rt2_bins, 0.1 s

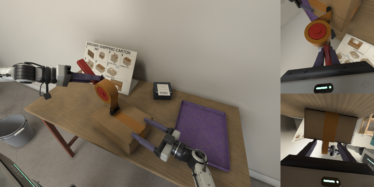R 507 -135 117, 8 100 -6, -100 8 0, 90. L 542 139 261, 78 -50 -38, 7 67 -74, 22. Base. Camera 201 -299 642, 65 37 -67, 51 -86 3

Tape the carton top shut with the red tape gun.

0 128 128 128 128 128 128 76 129 143 124 121 128 128 253 128 128 128
